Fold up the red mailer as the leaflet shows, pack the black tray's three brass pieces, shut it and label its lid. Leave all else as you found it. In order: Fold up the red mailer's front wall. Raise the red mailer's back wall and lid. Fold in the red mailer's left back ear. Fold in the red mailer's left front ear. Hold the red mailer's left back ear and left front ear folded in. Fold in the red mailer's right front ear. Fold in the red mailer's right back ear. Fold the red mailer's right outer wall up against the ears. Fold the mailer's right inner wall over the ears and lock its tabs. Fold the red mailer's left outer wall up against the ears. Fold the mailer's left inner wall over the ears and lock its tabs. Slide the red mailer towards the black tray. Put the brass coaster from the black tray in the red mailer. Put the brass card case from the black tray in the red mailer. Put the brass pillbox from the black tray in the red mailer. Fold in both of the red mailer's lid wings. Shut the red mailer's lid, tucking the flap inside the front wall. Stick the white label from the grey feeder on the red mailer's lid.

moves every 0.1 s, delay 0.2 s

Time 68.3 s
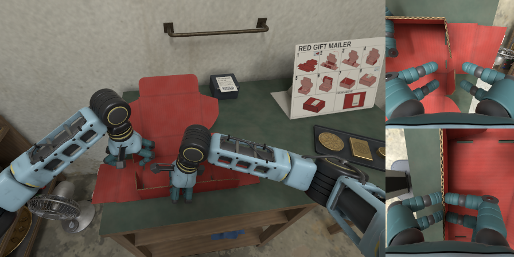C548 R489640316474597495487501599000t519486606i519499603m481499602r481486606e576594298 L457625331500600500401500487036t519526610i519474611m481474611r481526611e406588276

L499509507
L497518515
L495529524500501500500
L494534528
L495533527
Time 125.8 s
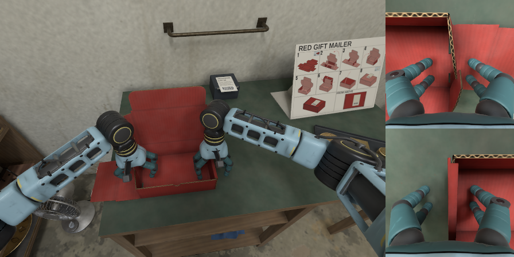C548 R518643333502598479401499487072t519456631i519545631m481549633r481456631e580585302 L458638330510600502401510487063t519540627i519462626m481460627r481541628e404592271

Rm500497499 L497483502503500482500
Rm500496499
hold
Rm500498499 L500500499500500499500
Rm500499500 L500500499
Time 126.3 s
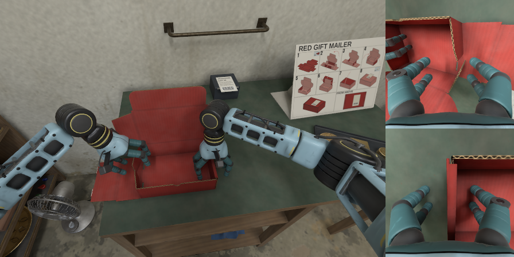C548 R518643333503598479401500487072t519456631i519545631m481546632r481456631e580585302 L457628332540592506409540488070t519543629i519457629m481457629r481543629e397592263

hold
R497499499503500500500 L498500500500500499500t500492491i500514484m500514484r500486484
R493498498506500500500 L495499502500500498500t500485483i500515483m500515483r500485483
R489498498510500500500 L490499504501500495500m500513485r500487485
R487497497511501500500 L486499506501500493500t500491489i500507490m500508490r500492490
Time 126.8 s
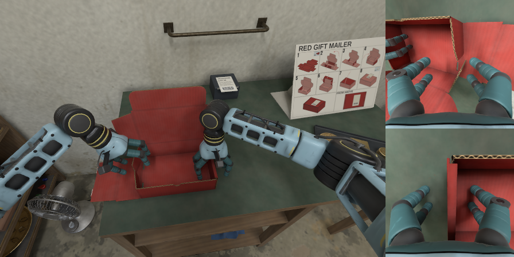C548 R518643333503598480401500487072t519456631i519545631m481545631r481456631e580585302 L457628332541591506410541488065t519541627i519460627m481460627r481540627e397592263

R486497497512501500500 L484500507502501492500t500492494i500508494m500508494r500492494
R486497497512500500500 L483500508502501492500t500491497i500508497m500508497r500492497
R489500498510500500500 L485501508502500492500t500490498i500510498m500509498r500491498
R493504499506500500500 L486502507501500492500t500494499i500505499m500506499r500494499
R498509499 L488505507501500493500t500496500i500505500m500505500r500495500
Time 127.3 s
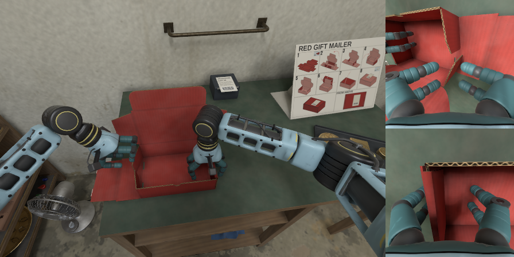C548 R513642333503600495401502487072t519456631i519545631m481544631r481456631e580586302 L451627334549587507414550489029t519523610i519477610m481477610r481523610e395591261

R500511499 L490506507501500494500t500497499i500504498m500505498r500495498
R501512499 L493509506501500495500t500499500i500502500m500502500r500498500
R501514499 L495510505500500496500t500496497i500506496m500506496r500494496
R501515499 L497513505500500497500t500500501i500500501m500500501r500500501
L499515506500500498500m500499501r500501501
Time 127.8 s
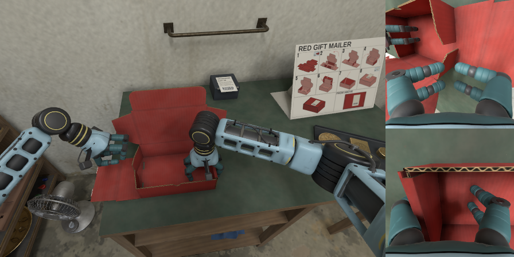C548 R511644333502600501401503488072t519456631i519544631m481544631r481456631e579587302 L446629338558581508420559490014t519515609i519485608m481485608r481515609e395592260

Ri500500501 L501516506
L503517505500500499500t500501500
L504516504
L504515503
R501513499i500500502 L510514501501500496500
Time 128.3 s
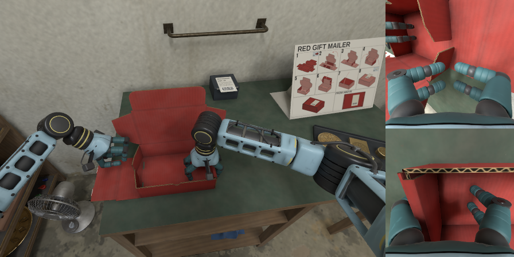C548 R510645334499600501401499487072t519456631i519544630m481544630r481456631e580587302 L446635341561579508422561490014t519515609i519485609m481485609r481515609e397594262

L522514497502500490500
Rt500500499 L535510493502499488500
L543503490501499491500
Rm500502502r500499501 L542499494
Ri500501502 L536502502
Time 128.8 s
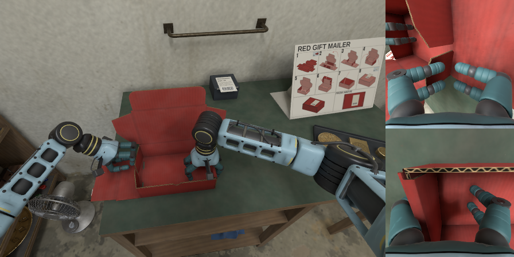C548 R510645334499600500401499487072t519456631i519544630m481543630r481456631e580587302 L453641340568573509427568491014t519515609i519485609m481485609r481515609e401598261

L525505507
Ri500501502r500501500 L514505507
Rt500500501
Rm500503501
hold
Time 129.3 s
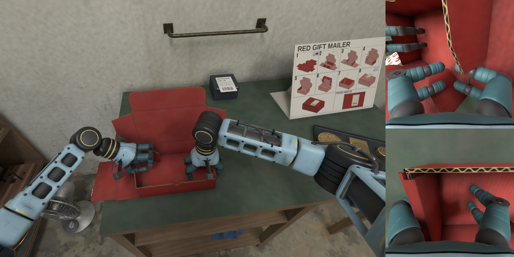C548 R510645334498600500401498487072t519456630i519544631m481543631r481455632e580587302 L466642340570570509430571491014t519515609i519485609m481485609r481515609e405602262

hold
Lm500499501
hold
Ri500501501 L497500500t500502500i500497500m500496501r500503500
L492499499
Rm500503500 L481496497t500505500i500495500m500492500r500505500
L467493495500500499500
Rm500503500r500501499 L455492491500500497500t500506500i500495500m500491499r500505500
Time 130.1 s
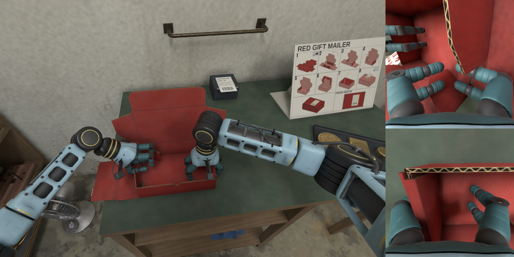C548 R510645334498600500401498487072t519456631i519544631m481544631r481456631e580587302 L466642340570571509430571491017t519517609i519483609m481483610r481517609e405601262

L448492486500501496500t500504500i500496500r500504500e475488480
L445491483500501496500t500504501i500495500m500495500r500505500
L444491480500501496500m500499501
L448491481501500495500t500503502i500496502m500498502r500504502
L456492483501500494500
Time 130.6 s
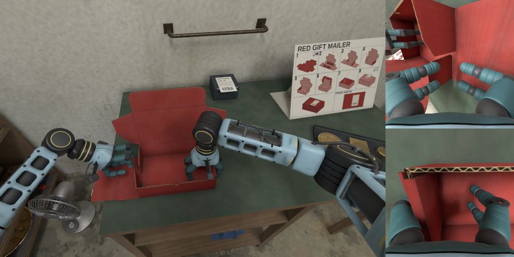C548 R510645334498600500401498487072t519456631i519544631m481544631r481457631e580588302 L448639336573568510433573492031t519524609i519477609m481475609r481523609e396598255

Rr500499500 L463492486501500493500t500503503i500497503m500497503r500503503
Rm500504501r500499501 L467493488500500493500
L473494490500500492500t500506505i500494505m500494505r500506505
Rt500501500 L481497494500500492500r500505504
L487499497501501491500t500508505i500492506m500492506r500508506
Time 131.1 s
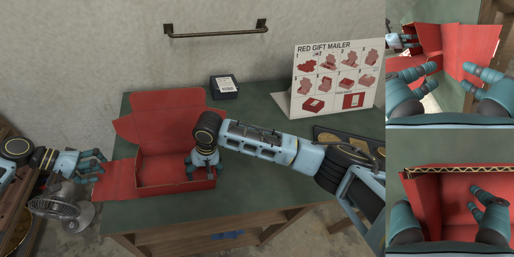C548 R510645334498600500401498487072t519456631i519544631m481544631r481456631e580588302 L430635329578561511439579493039t519528613i519472612m481472612r481528612e390594247

Rm500504500 L491500500501501491500
L491501500501500491500t500507507i500493507m500493507r500507507
L491500500501500492500i500495506m500495506r500505506
L490501499501500492500t500506510i500494510m500494510r500506510
Rr500501500 L490501499501500492500
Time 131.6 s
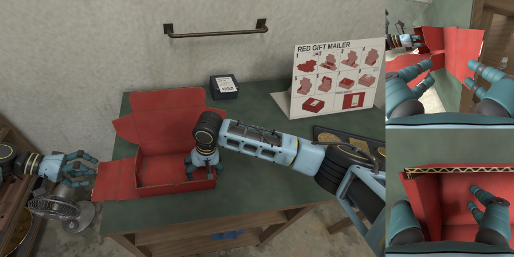C548 R510645334498600500401498487071t519456631i519544631m481544631r481455631e580588302 L423634327586551511450586494058t519537620i519463619m481463619r481537619e390595247

Rm500505501 L493501500501500493500
L496501501t500500501
Rt500500499 L499501501500500498500
hold
Rm500505500
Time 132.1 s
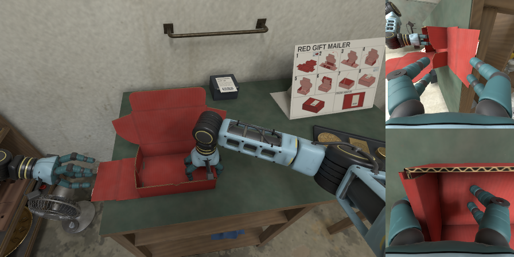C548 R510645334498600500401498487071t519456631i519544631m481544631r481456631e580588302 L420633326590541512459591496070t519543629i519457629m481457629r481543629e391596248

Rt500499500
hold
Ri500501501
L499501501
Rt500500501r500501499 L498502502
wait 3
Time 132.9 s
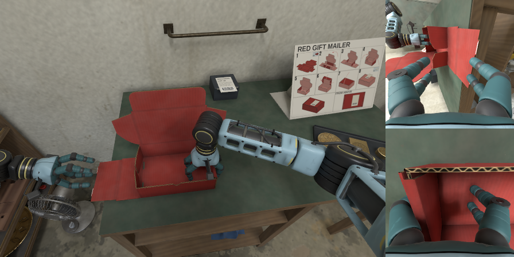C548 R510645334498600500401498487073t519455631i519544631m481544631r481456631e580588302 L420634326591540512460591495070t519543629i519457629m481457629r481543629e392596249

hold
Rt500501500 L502506502
Rr500500501 L504510503
Rm500506501r500499501 L505512503500500499500
L506510503500500498500
L507506502500500497500
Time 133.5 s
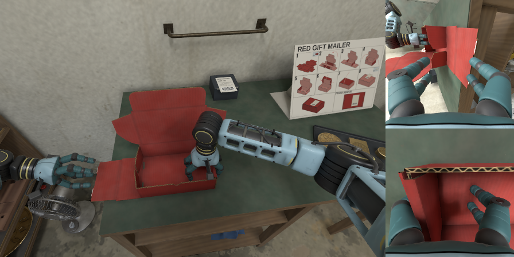C548 R510645334498600500401498487072t519456631i519544631m481544631r481457630e580588302 L420635327591540512460591495070t519543629i519457629m481457629r481543629e392596250

Ri500501502 L508503502500500497500
L506500501500500495500
L505499501501500493500
L503495501501500490500
Ri500502501m500507500r500501500 L502491501502501488500t500497501
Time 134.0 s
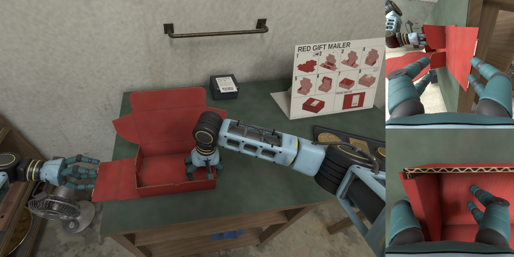C548 R511645334498600500401498487071t519456631i519543631m481543631r481455631e581588302 L422638327592537512463593496072t519545629i519457629m481457629r481545629e395598251

L502487501502501485500t500496501r500496501
L503484501502501483500
Ri500503501m500508500 L505482501502500481500t500495501r500495501
L507482501502500481500t500496500
L511483502502500482500r500497500
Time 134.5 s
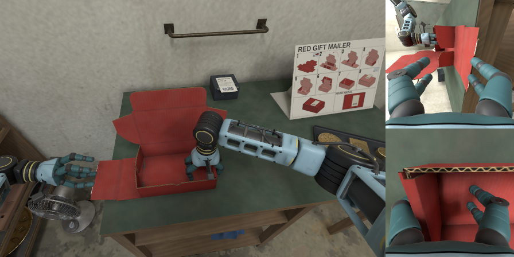C547 R511645334498600500401498487071t519456631i519543631m481543631r481456631e581588302 L421633327597522512478598498071t519544629i519457629m481457629r481545629e397599254

L513483503502500485500
L517485503501500489500t500501500r500501500
Rt500501499m500508500 L519486503t500503501r500503501e501505492
L521489503500500501500t500503500
L523492503499501507500r500502500
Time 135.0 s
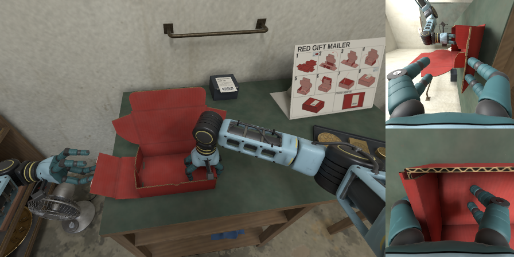C548 R510645334498600500401498487072t519456631i519544631m481544631r481456631e580588302 L424625328599501513499600501067t519540629i519457629m481457629r481540629e399601255

Rt500499500 L526496503498500513500
L527500503498500516500t500504502i500497502m500497502r500504502
Rm500507500 L519508501498500517500t500504502r500505502
Ri500501501 L510516498498500515500t500507502i500495501m500495501r500507502
L502522496498500513500r500505501
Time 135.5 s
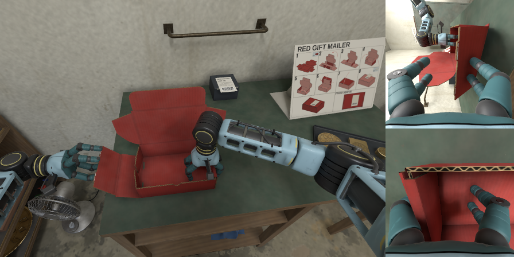C548 R510645334498600500401498487072t519456631i519545631m481544631r481456631e580588302 L434622329599512512488599499072t519544630i519456630m481456630r481544630e397601249

Rt500500501r500501500 L499523495498500510500t500505500i500496500m500496500r500505500
L500522495499500506500t500503500r500503500
L502520496t500504500i500496500m500496500r500504500
L506513498500500499500t500501500r500501500
Rm500506500 L508505499500500497500t500499500r500499500
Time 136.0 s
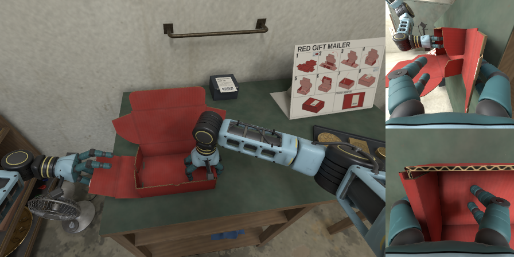C548 R510645334498600500401498487073t519456631i519545631m481544631r481456631e580588302 L436630327595530512470595497086t519553631i519451631m481451631r481553631e395601247

Ri500500501 L507495498501500494500t500497500r500498500
L504487498501500492500
L504480498501500491500r500499500
Rt500500499 L505476500501500491500
L509476501501500491500r500499500e499500497
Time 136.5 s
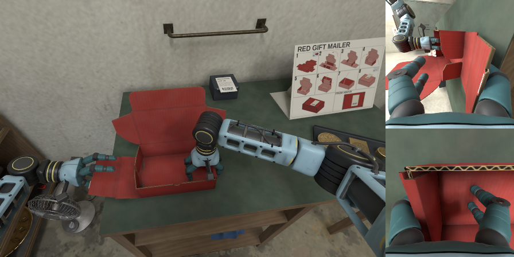C548 R510645334498600500401498487073t519456632i519545631m481544631r481456631e580588302 L439632326596525512475597498088t519553631i519448631m481448631r481553631e397603245

L513477502501500491500t500498500r500498500
L517481503501500491500
Rr500499500 L520486503501500491500
L522492504501500491500t500498500r500497500
L523497504501500490500
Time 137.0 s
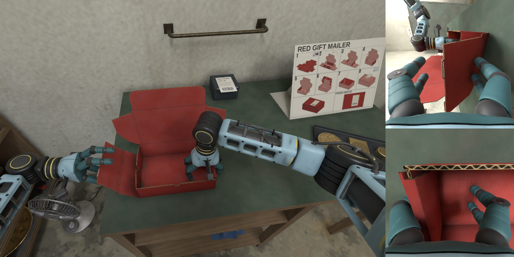C548 R510645334498600500401498487072t519456631i519544631m481544631r481456631e580588302 L443621326598512512488599499088t518553631i519448631m481448631r481553631e397603244

L521502503501500491500
Rt500501501 L519505503501500491500
Rr500501500
Ri500500502 L506503502t500501500r500501500
hold
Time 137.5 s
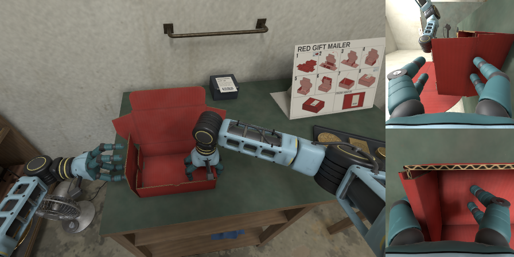C548 R510645334498600500401498487072t519456631i519544631m481544631r481455631e580588302 L452619327599499512501600501086t518551631i519448631m481448631r481550631e403607245

Lr500502500
hold
Lt500501500r500502500
Rt501500500 L500502500500500499500t500495501i500507501m500507501r500493501
L498504500500500497500t500487500i500521500m500520500r500479500
Rt500499500i500499502 L497506500500500496500t500475499i500538497m500537497r500462496
L497507501500500495500t500464492i500552484m500552484r500447483
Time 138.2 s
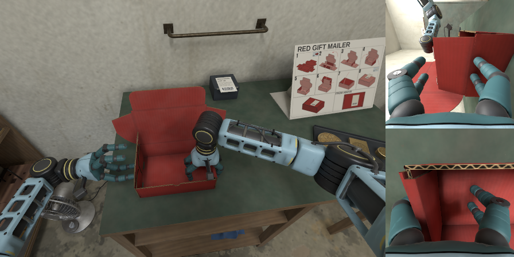C548 R510645334498600500401498488072t519456631i519544631m481544631r481456631e580588302 L453620327599497512503600501086t518551631i519449631m481449631r481550631e404608246

L499507501500500497500t500505499i500490499m500491499r500510499
Rt500500499 L501507501500500501500t500519500r500526502
L504506501499500505500t500520499i500470503m500470503r500531503
L506506502499500507500t500501498i500497498m500497498r500503498
L508505502499500508500t500484497i500520495m500520495r500481495
